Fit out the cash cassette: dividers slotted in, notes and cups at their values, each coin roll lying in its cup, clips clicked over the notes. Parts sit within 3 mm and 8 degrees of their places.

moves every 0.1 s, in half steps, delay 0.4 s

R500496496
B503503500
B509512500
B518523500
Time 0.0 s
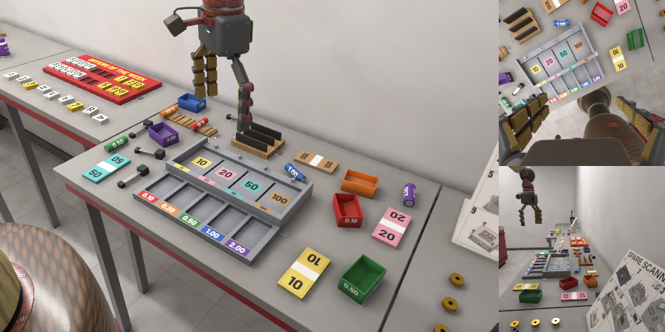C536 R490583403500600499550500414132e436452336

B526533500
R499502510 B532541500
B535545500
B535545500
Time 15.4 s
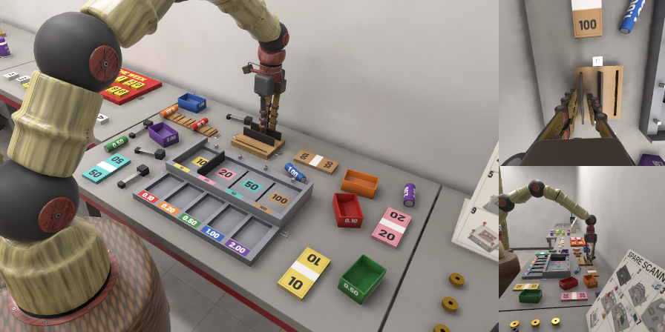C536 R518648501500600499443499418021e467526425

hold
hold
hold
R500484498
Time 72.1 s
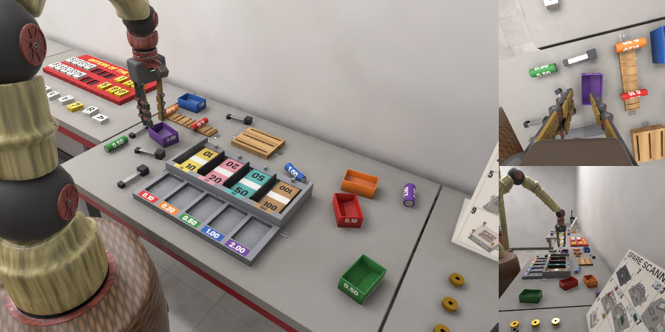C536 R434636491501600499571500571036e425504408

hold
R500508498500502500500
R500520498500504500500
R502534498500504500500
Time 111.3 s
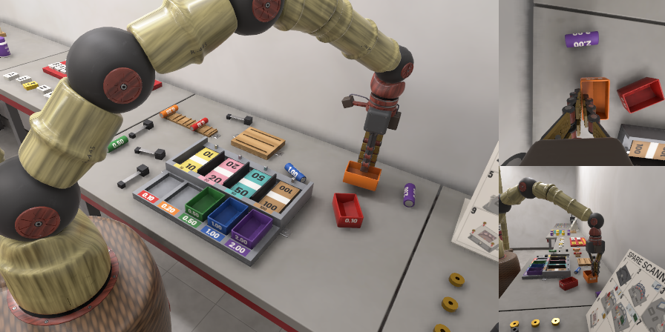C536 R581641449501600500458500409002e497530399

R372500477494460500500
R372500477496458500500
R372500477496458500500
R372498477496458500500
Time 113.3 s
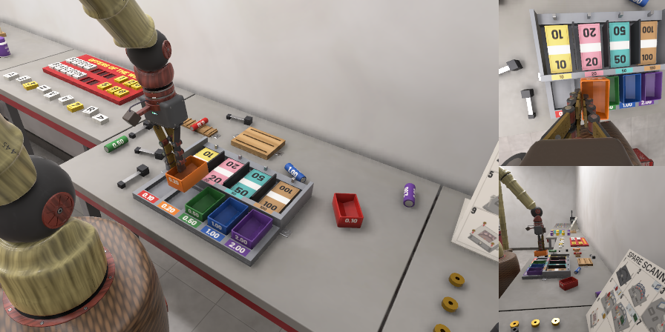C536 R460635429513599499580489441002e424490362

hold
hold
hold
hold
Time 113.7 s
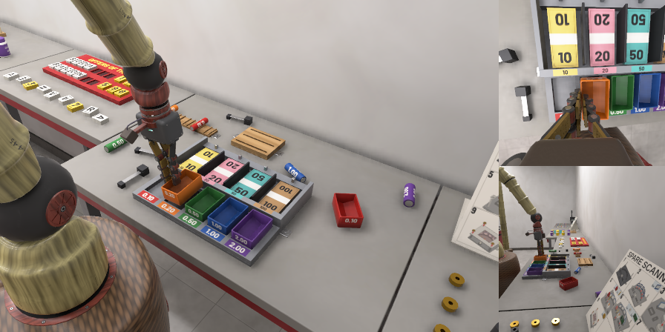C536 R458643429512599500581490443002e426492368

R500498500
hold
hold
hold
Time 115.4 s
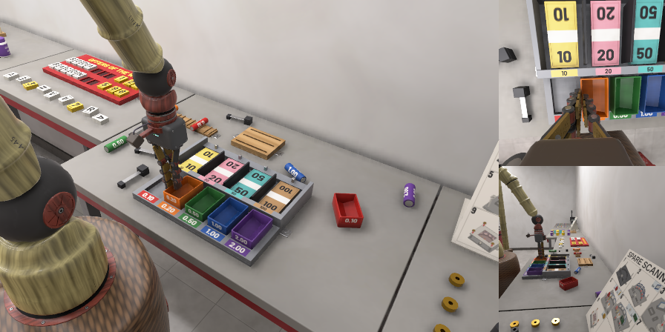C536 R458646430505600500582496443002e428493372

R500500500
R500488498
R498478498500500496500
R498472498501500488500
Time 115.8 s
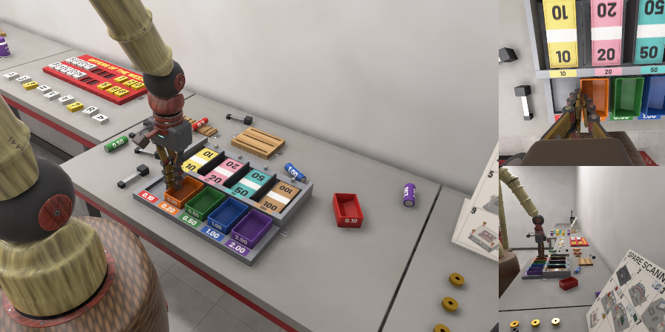C536 R459647429500600501582500443002e431493374

R496476498503500482500
R494486500503500480500
hold
hold
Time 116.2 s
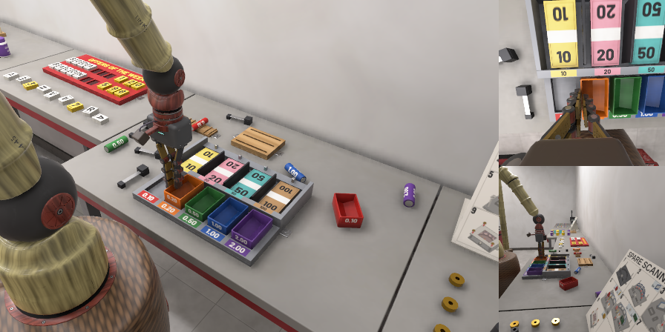C536 R459645429502600499582498443002e430493373

hold
hold
hold
hold
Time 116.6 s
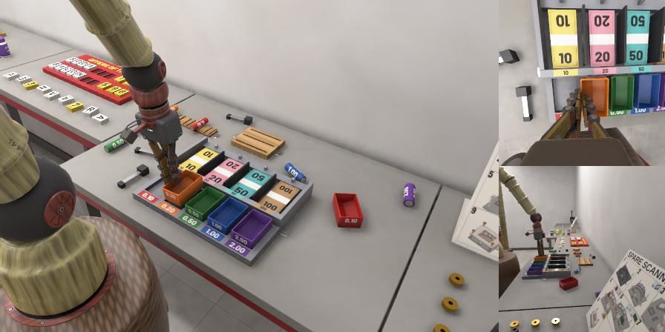C536 R458643430513599501582490443002e426492368

R498496496
R498496494
hold
hold
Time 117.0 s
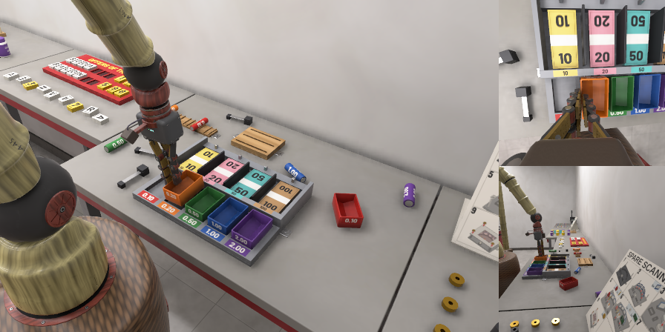C536 R458643430512599501582490443002e426492369

hold
R502498498500500498500
R504500498
R502504498
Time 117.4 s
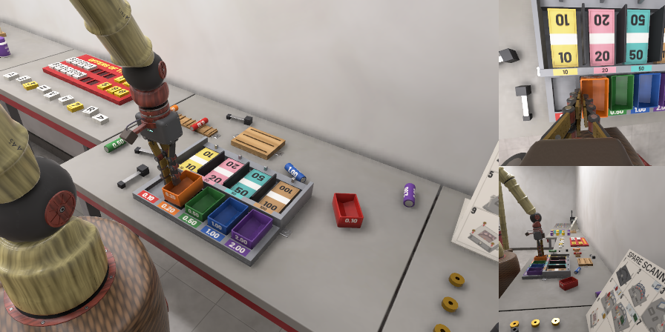C536 R458643429512599501582490443002e426492368

R498506498
R494504496
R492500495500500504500
R496502494501500510500
R502506496499500514500
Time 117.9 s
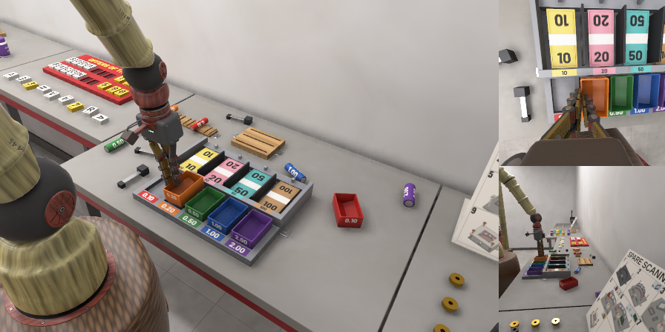C536 R458644429513599500581489443002e426492369

R506512496499500516500
R506514498499500514500
R504508498501500508500
hold
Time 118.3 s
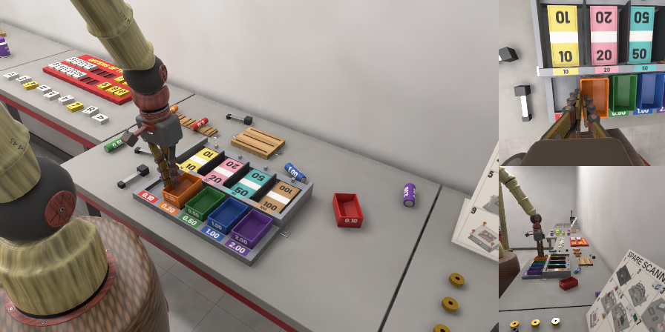C536 R457645429510599501582492443002e427492370

hold
hold
R500500498500500500510
R500498498
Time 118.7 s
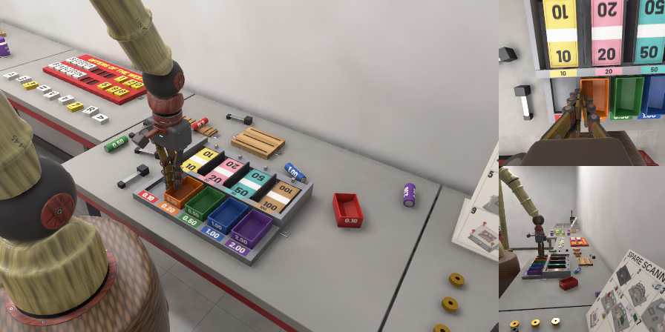C536 R459647429500600500582500443002e430493374

hold
hold
hold
hold
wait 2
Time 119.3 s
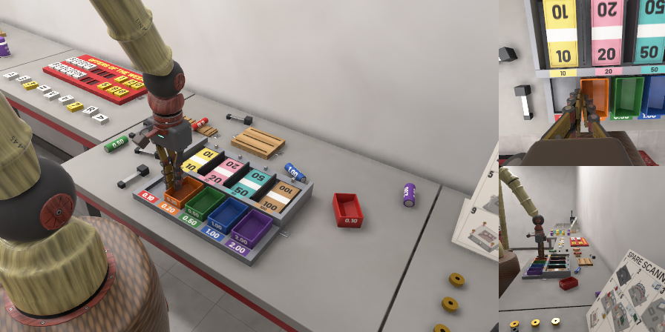C536 R459647429500600500582500443002e430493374

R500478496
R502458496
R512428495500498500500
R529414492500494502503
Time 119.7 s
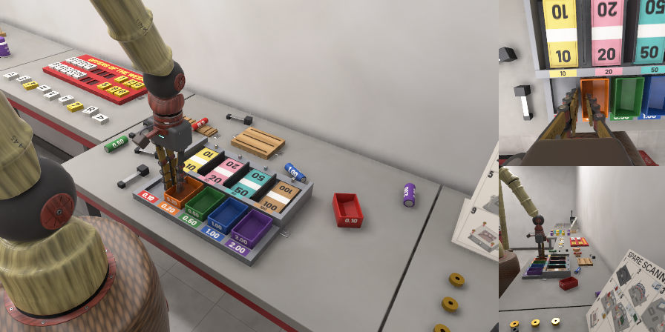C536 R459647429500600500582500443016e431493374

R571434489500488502503
R611472484498482500503
R631496482498478498503
R635500482498478498503
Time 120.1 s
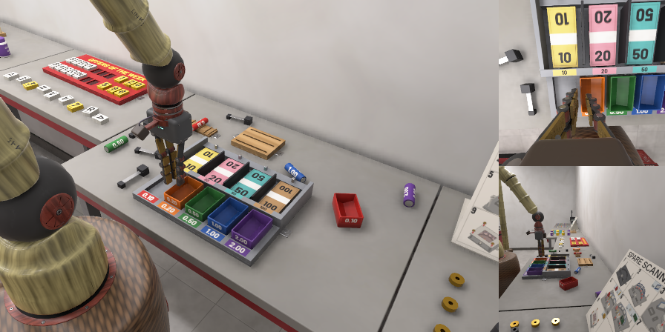C536 R460639429500600500583500444016e427491368

R633498480498478498500
R631498478500478496500
R633498478500478496500
R633500478500478496500
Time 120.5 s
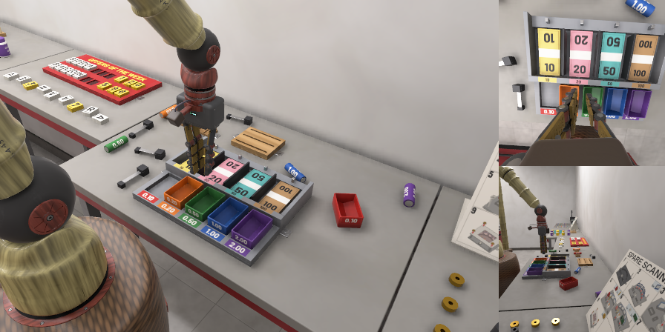C536 R480631427499600501589501454019e432490367

R633500480500478496500
R633500480500476496500
R633498480498476498500
R631502478498478498500
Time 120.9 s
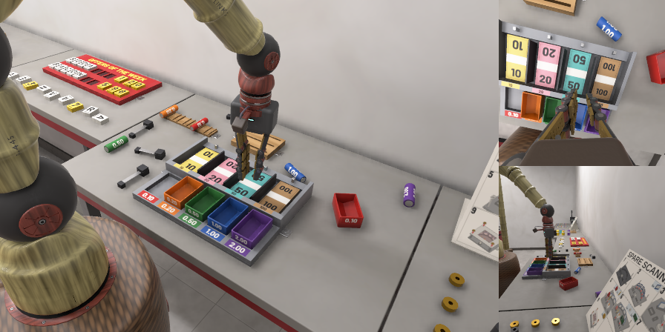C536 R508631423499600501595502469019e446493374

R621516481500480496500
R601532482500482496500
R563540489
R528538494500496498500
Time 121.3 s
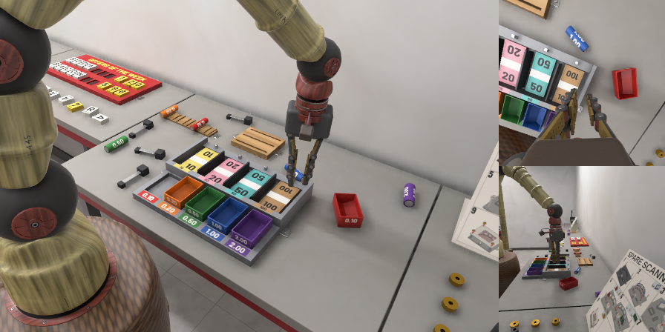C536 R536631419498600500599502485019e463499378

R504522498
R498506498
hold
hold
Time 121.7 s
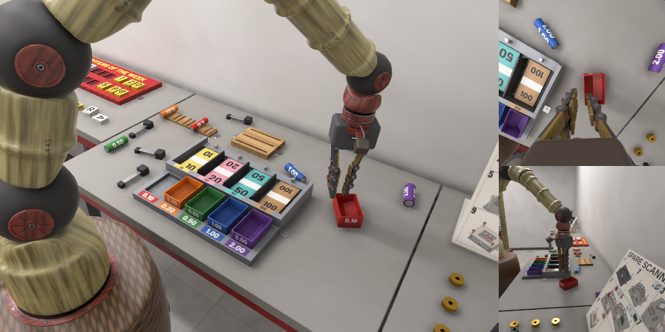C536 R557637416498600500600501497019e478508380

hold
hold
hold
R500498500
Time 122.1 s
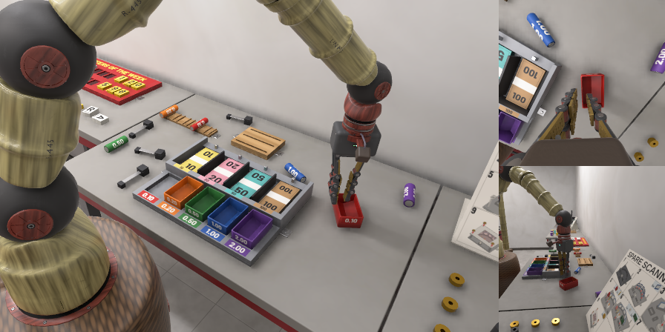C536 R557640416499600500600501497019e480509381

hold
hold
hold
R498506500
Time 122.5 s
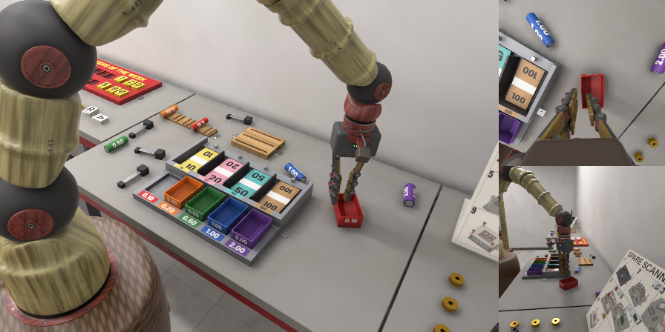C536 R558641416499600500600501497019e480509381

R498518504
R498534504
R498540502500500498481
R498534498
R498520498
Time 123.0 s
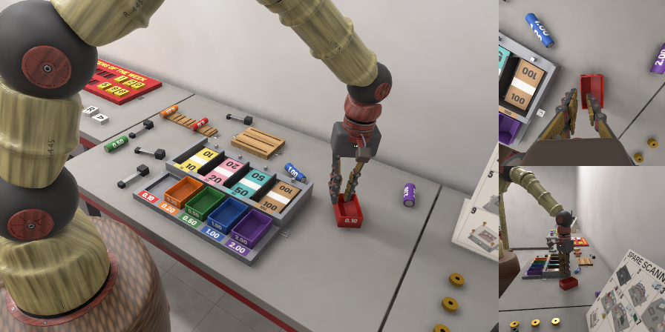C536 R558641417499600500600501497019e481510381

hold
R498498498
hold
hold
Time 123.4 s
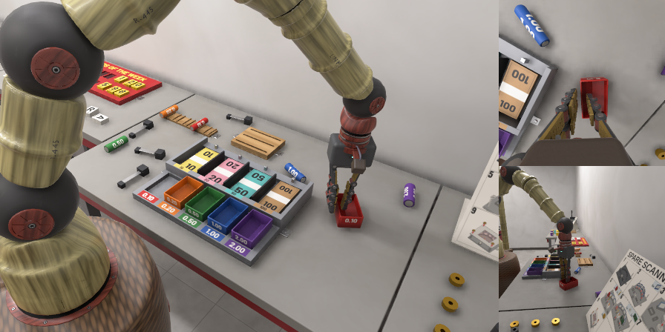C536 R558649418500600500600500497019e484513383

hold
hold
R500482498
R500464498
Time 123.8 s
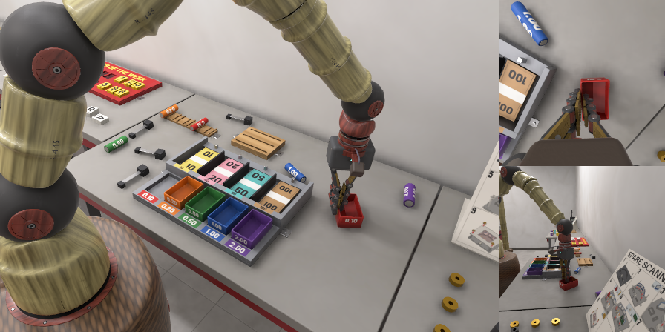C536 R558650418500600500600500497003e484514383

R498434498
R492416499
R470410504500504500500
R442424508502508500500
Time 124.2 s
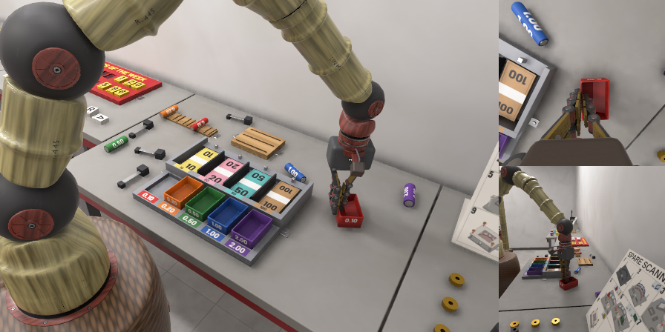C536 R558650418500600500600500497002e484513383

R411454517502512500500
R387482520502516498500
R377498521502518498500
R377500521502518498500
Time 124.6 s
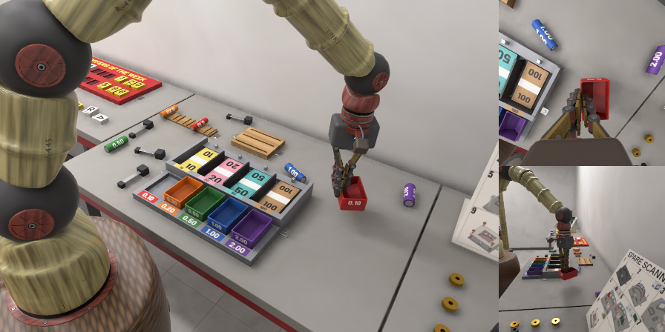C536 R555634418500600500600500496002e476506380

R379500521502518500500
R379500521502516500500
R377498521502516500500
R377498521502518498500
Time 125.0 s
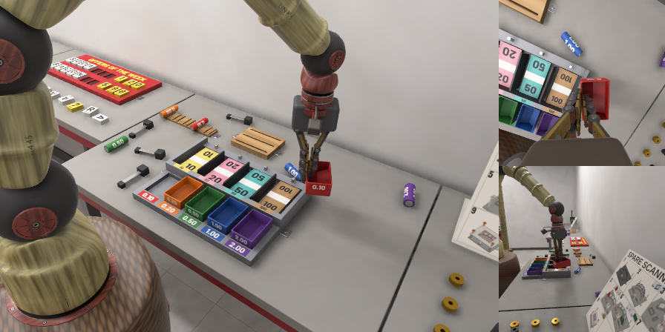C536 R534629422503600501599497485002e459497377

R377498519502518498500
R379498521502518500500
R379498521502518500500
R377500521502518500500
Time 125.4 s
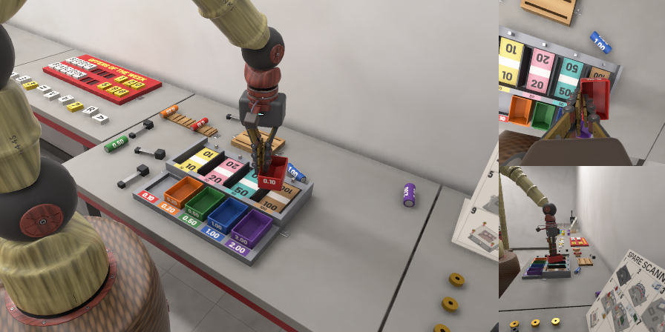C536 R508629427506600501596495473002e443492373

R377500521502518500500
R377500521502518500500
R379502521502516500500
R385510521502516500500
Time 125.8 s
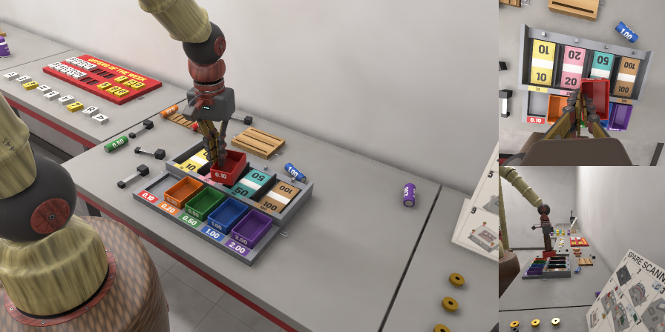C536 R482629432509600501591492460002e430490368

R415534514500512502500
R450558508500508502500
R480560503
R496542500
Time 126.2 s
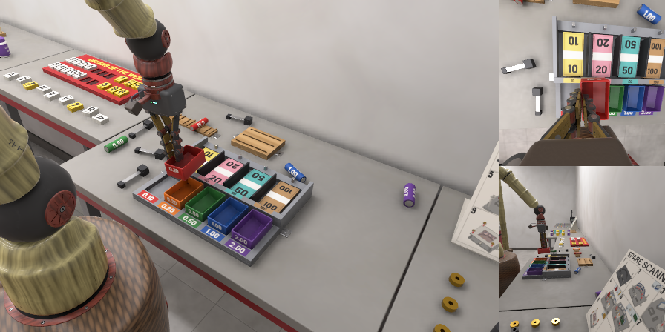C536 R456630437512599500585489448002e424490364

R500520498
hold
hold
hold
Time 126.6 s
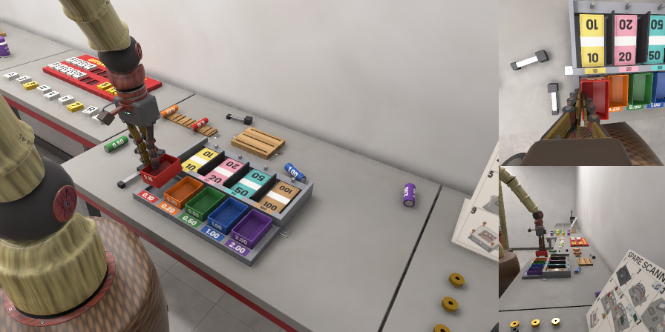C536 R444638439513599499581489443002e423492372

R502502500
R506506502
R506508502
R502506498
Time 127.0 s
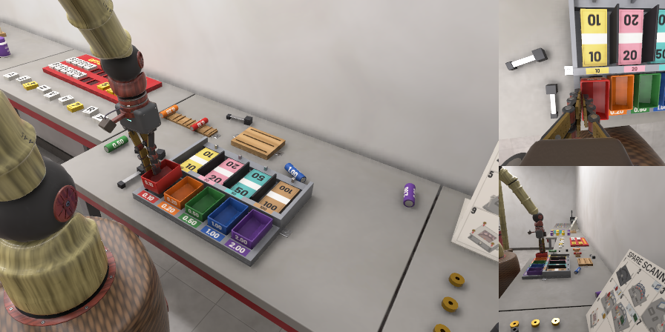C536 R444643439512599500581490443002e424493374

R494502496
R490500495500500502500
R494502496501500508500
R502506498499500516500
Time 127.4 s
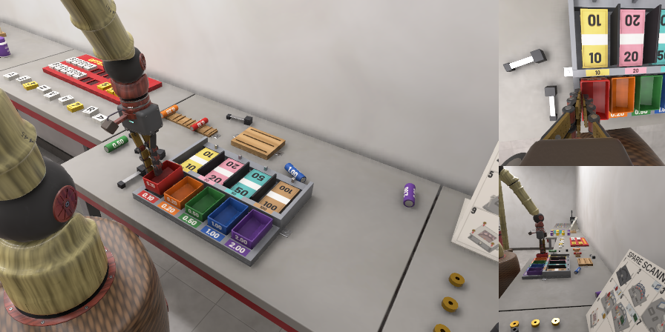C536 R445644440512599500582490443002e424494376

R504512498499502518500
R506516498501502514500
hold
R500500498500500502500
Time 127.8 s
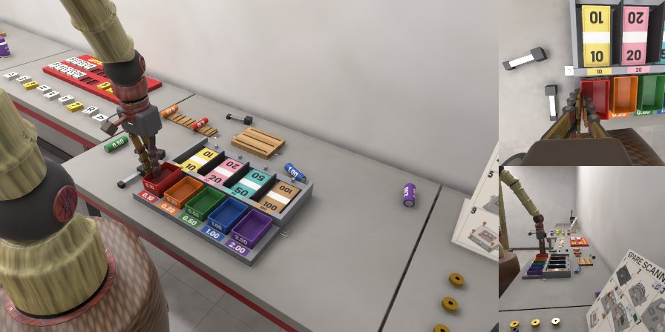C536 R444645439510599500582491443002e425494376

hold
hold
R500496498500500500510
hold
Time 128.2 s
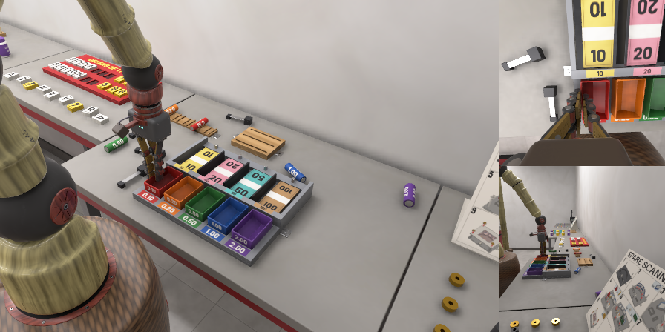C536 R445648440500600499582500443002e428495380

hold
hold
hold
hold
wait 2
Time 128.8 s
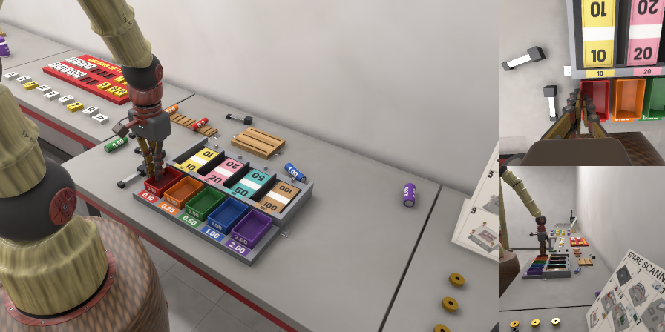C536 R445648440500600499582499443003e428495380

hold
hold
R500496496
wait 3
R500480498
R498458498502500500513
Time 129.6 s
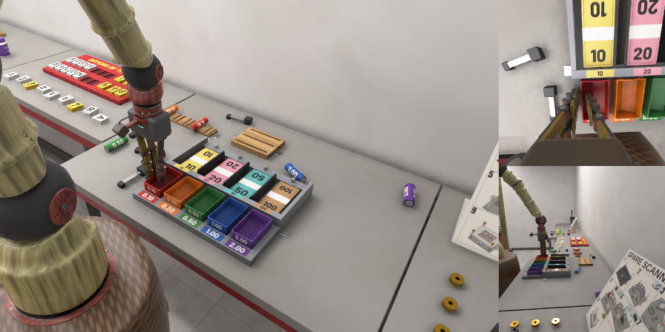C536 R445648439500600499582499443016e428495380

R498428504
R497412518
R494432561
R489466601
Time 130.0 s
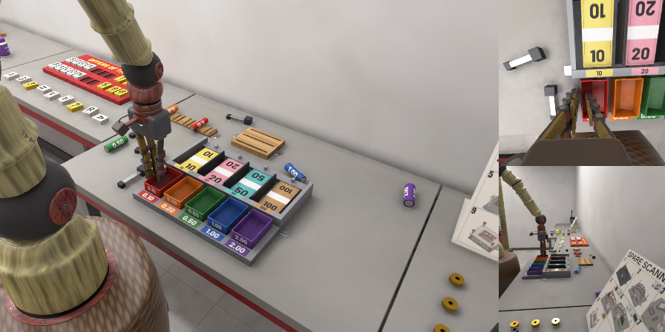C536 R445646440500600499582499443016e427494379

R487490625
R487498627500500502500
R487498623
R487496621
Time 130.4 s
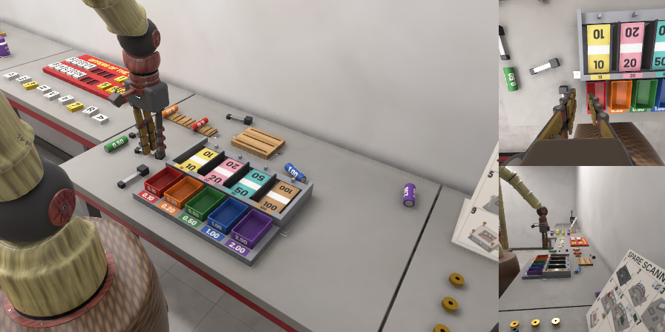C536 R444631448500600500582500443029e425491372

R487496623
R487498625
R487498625
R487498625
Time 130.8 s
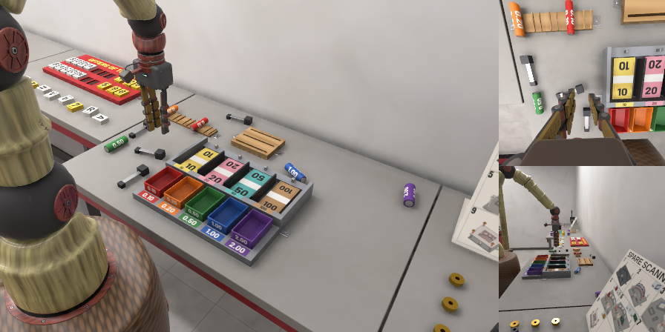C536 R442631476500600499582500443029e427496392

R487498625
R487502623504502500500
R488516611
R491532591
